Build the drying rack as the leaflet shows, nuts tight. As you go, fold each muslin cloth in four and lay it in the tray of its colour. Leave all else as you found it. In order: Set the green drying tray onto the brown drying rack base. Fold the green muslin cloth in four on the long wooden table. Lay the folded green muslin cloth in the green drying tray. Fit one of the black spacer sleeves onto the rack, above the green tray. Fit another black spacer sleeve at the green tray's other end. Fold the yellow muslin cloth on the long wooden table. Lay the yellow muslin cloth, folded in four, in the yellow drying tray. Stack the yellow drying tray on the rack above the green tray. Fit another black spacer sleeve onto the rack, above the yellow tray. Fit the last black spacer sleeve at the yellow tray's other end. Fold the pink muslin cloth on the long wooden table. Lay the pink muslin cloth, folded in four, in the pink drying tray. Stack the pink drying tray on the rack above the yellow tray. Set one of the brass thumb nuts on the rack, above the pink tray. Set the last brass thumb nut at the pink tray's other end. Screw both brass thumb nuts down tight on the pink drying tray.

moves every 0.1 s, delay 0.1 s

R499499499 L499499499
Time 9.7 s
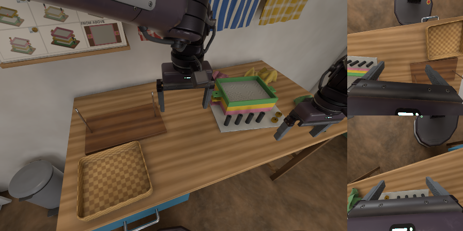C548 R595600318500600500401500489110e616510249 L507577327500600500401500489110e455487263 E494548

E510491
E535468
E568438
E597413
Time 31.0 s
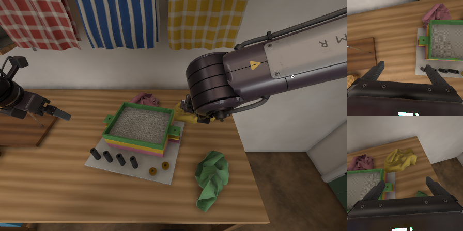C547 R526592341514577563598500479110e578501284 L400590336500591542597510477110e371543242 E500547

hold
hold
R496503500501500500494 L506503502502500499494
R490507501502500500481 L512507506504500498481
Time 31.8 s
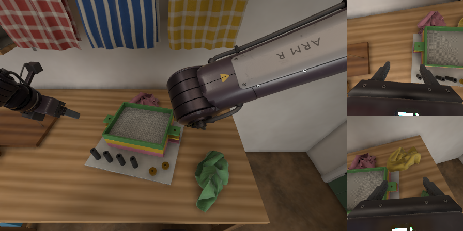C547 R519596341514575565598500479094e569503289 L407596341504587549597509478079e370544242 E500547

R475518503504500500500 L528519517509500495500
R474518503503500500482 L529518517510501496484
R475518503503500500500e463514507 L530517517510501496500
R475517503504500500486 L529517517510500495487e502504514
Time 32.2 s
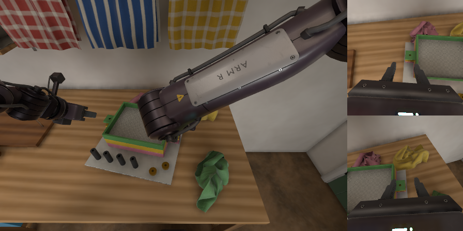C547 R506606344515571569598500478047e554508294 L421605350510578561597505478047e371546245 E500547

R476516503503500499500 L527516516509500495500
R479514502503500499494 L524515514508500496493
R484511502 L519511512507500497500
R489508501 L515508508505500498500
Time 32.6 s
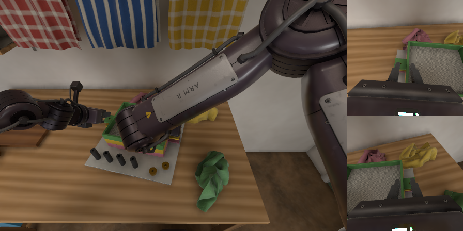C547 R497612345516568572598500478028e539514295 L431612356514570570598501479027e372546252 E500547

R495504499501500500500 L509503504
hold
R501499499
hold
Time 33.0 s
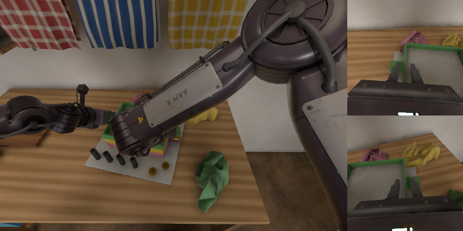C547 R494614345517567573598500478028e535517296 L434614358515567572598500479028e373546255 E500547

L501499499
hold
R501499500
R501499500
hold
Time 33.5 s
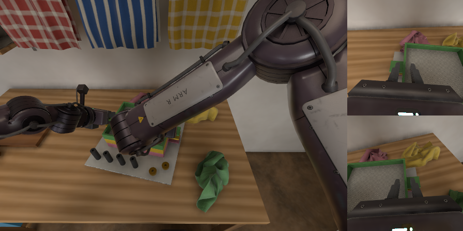C547 R494614346516567573598500478028e535517296 L434614358516567573598500479028e373546255 E500547

hold
R502502500 L501502500
R502506501500500501497 L501505501
R502509503 L502509503
R502511504 L502511504500500500496
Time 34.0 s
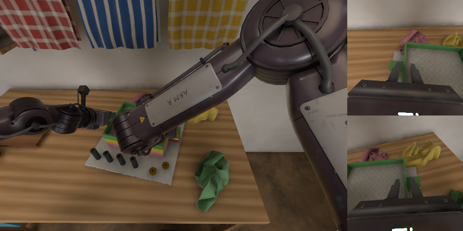C547 R494616347516567573598500478028e535518296 L434616359516567573598500479028e373547256 E500547

R502514504 L502513505
R502515504 L502514505500500500495
R502513504 L502514504
R503512504500500500497e500513506 L502512504
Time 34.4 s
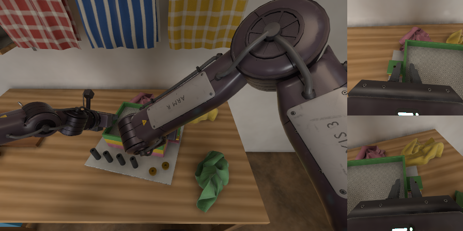C547 R494622349516567572598500478025e534522298 L435622361516567572598500479023e375547259 E500547

R502510503e503514507 L502509503
R502506502e504512506 L502506502e502506504
R502503500e501507503
R501500499e500504502 L500500499
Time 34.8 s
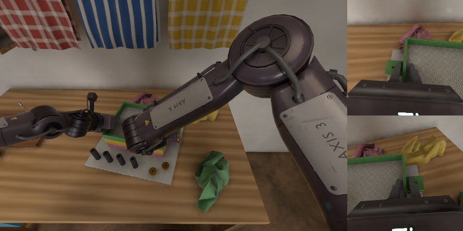C547 R495626350516567572598500478022e535526300 L435627363516567572598500479023e376549262 E500547

hold
hold
R501500499500500500492 L502499499500500500491
R500499499
R500499499 L501499499
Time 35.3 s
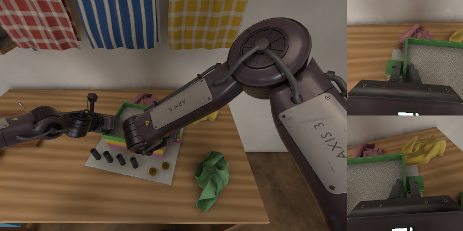C547 R495627351516567572598500478022e535527301 L435627363516567572598500479023e376549262 E500547

hold
hold
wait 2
R501499499500500500486 L501499499501500500486
hold
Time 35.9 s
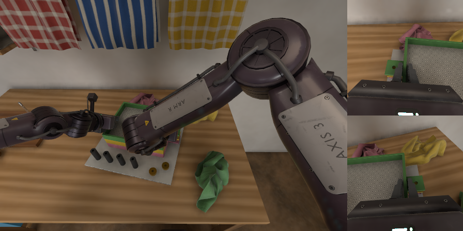C547 R495627351516567572598500478014e535527301 L435627363516567572598500479014e376549262 E500547

hold
hold
hold
hold
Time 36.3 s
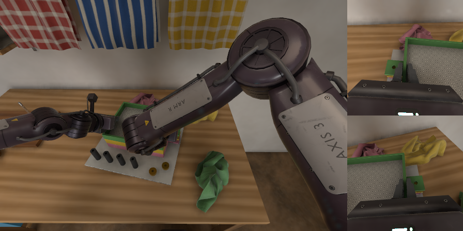C547 R495627351516567572598500478008e535527301 L435627363516567573598500479008e376549262 E500547

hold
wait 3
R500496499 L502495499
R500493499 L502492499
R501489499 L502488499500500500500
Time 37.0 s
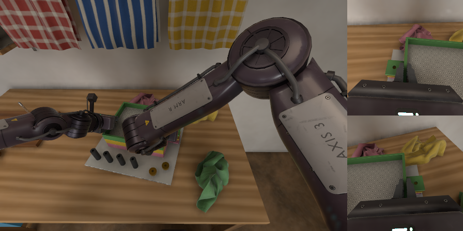C547 R495626350516567572598500478008e535527300 L435627363516567573598500479008e376549262 E500547

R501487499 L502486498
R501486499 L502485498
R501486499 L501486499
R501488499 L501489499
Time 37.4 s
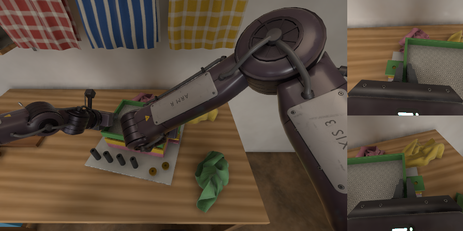C547 R495622350516567572598500478008e537524300 L435622363516567573598500479010e375548260 E500547

R500491499 L501491499
hold
L502497499
hold
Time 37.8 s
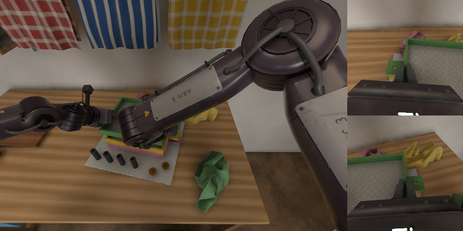C547 R495618350516567572598500478008e538522299 L435618363516567573598500479008e375548259 E500547

R501498499
L503498499
R506495500501499500500 L507495498
R511492502501498501500 L512492498500498500500
R518488505500496501500 L519488498500497501500
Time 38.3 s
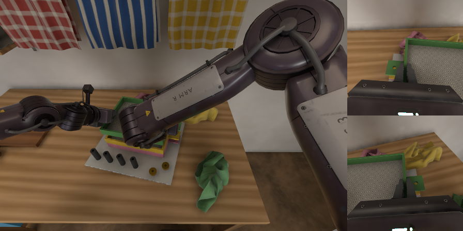C547 R495618350516567572598500478008e539521299 L436618363516567573598500479008e375547260 E500547

R523484507500496500500 L524484498500496501500
R526481507500495500500 L527481498500496500500
R528480508500495501500e536483492 L529480497500496500500
R528480508501495501500 L530479497500495500500e519483527
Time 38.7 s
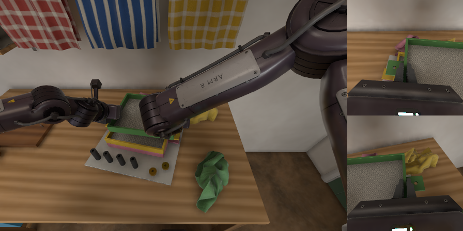C547 R503612353512567573599500484008e552515298 L443613363512567573599500484008e378544267 E500547

R529479508500495501500 L530479497500495500500
R529479508500495500500 L530479497500495500500
R528480508500495500500e545497488 L530479497501495500500
R526481507500495501500e546504489 L528480497501496500500
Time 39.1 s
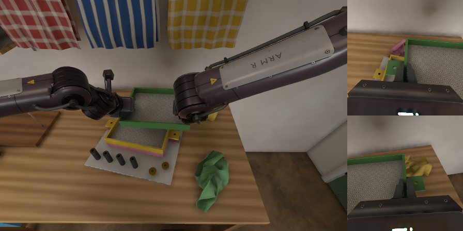C547 R517602358506567574600500493008e569508293 L456603362505567574600500493008e387537279 E500547

R524483506500496501500e540505488 L525482498501496500500
R519486505500497501500e533508490 L520486498500497500500
R513490503500498500500e526512495 L514490498500498500500
R506494501 L508494499
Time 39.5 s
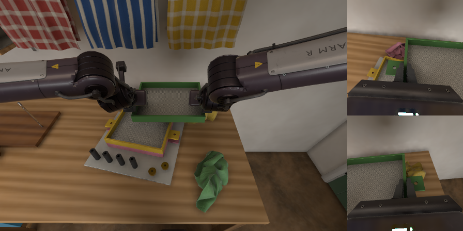C547 R527596361501567574600500499008e586510287 L466596362501567574600500499008e397531287 E500547

L503497499
L500498499501500500500
hold
hold
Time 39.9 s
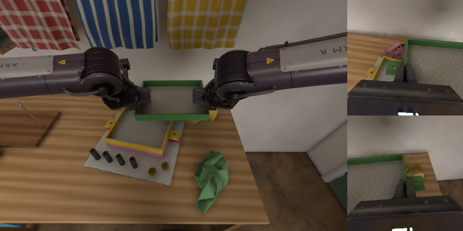C547 R529594362500567574600500500008e590512287 L468595361500567574600500500008e399530289 E500547

B500503500
R500499499 B500508500
B500513500
B499518500
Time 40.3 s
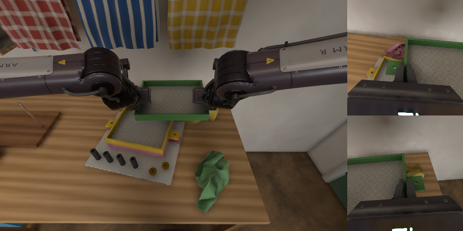C547 R529595362500567575600500500008e589512287 L468594361500567574600500500008e398530289 E500547

B499524500
L499499498 B499529500
B499533500
B498537501
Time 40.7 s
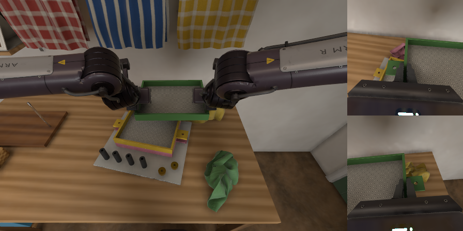C547 R529594362500567575600500500008e590512287 L468594361500567574600500500008e399530289 E500547

B498542501
B498546500
B499550500
B498553500
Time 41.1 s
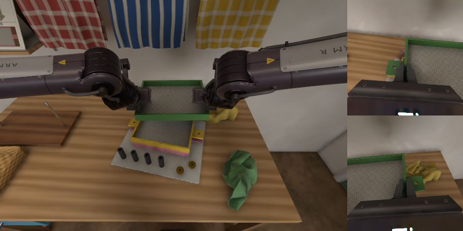C547 R529594362500567575600500500008e590512287 L468594361500567574600500500008e399530289 E500547

B498557500
B498560500
B498562501
B497563501
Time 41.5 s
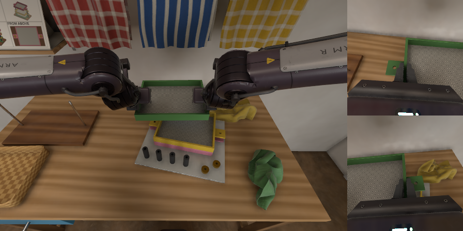C547 R529594362500567575600500500008e590512287 L468595361500567574600500500008e399530289 E500547

B497566500
R499499498 B498567500
B498568500
B497568501
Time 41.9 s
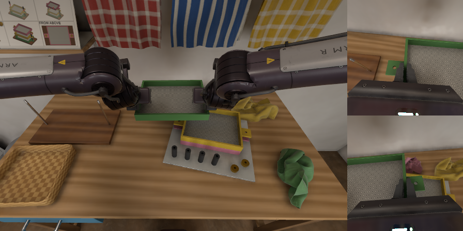C547 R529594362500567575600500500008e590512287 L468594361500567574600500500008e399530289 E500547

B497568501
B498568500
B498568500
B497567500
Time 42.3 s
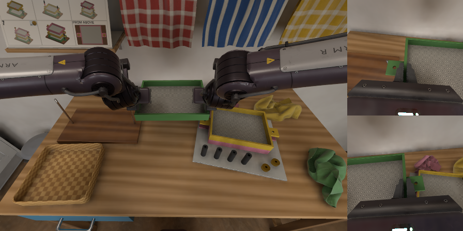C547 R529594362501567575600500500008e587512287 L468595361500567574600500500008e396530289 E500547

B497564500
B498562500
B498560501
B498558501
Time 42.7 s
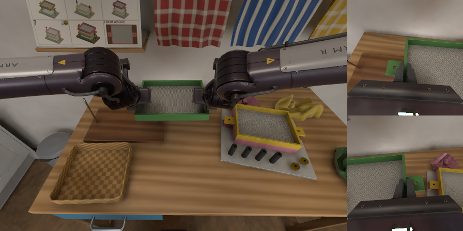C547 R529594362501567575600499500008e591512287 L468595362500567574600500500008e400530289 E500547

B498555500
B498551500
B498548500
B499544500
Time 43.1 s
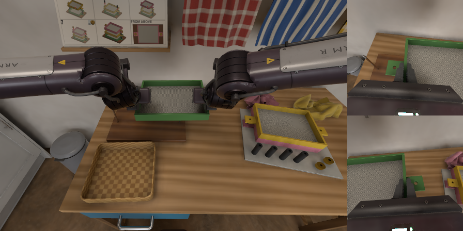C547 R529594362501567575600499500008e591512287 L468595361500567574600500500008e400530289 E500547

B499539500
B499535501
B499530500
B499525500
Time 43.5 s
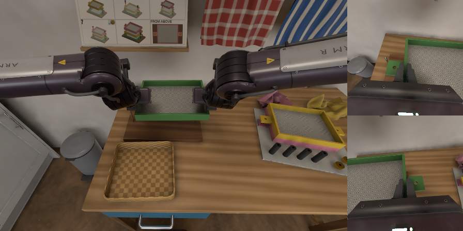C547 R529594362501567575600499500008e589512287 L468595361500567574600500500008e398530289 E500547

B499520500
R501499498500499501500 B499515500
B499510500
B500505500
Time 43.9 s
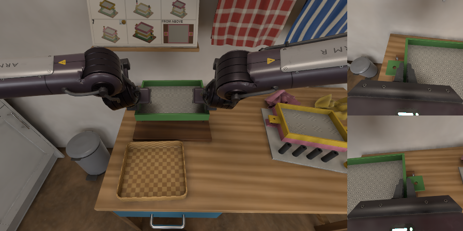C547 R530594362500567575600500500008e591512287 L468595361500567574600500500008e400530289 E500547

hold
hold
hold
hold
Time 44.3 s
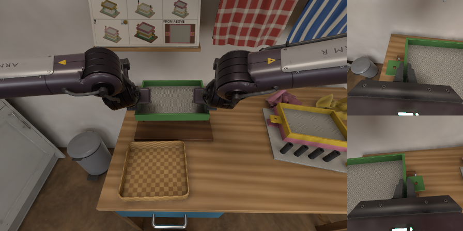C547 R529594362500567575600500500008e591512287 L468595361500567574600500500008e400530289 E500547

hold
R500499501500500500500 L500500502
R501500505 L501500506
R502502509 L501501509
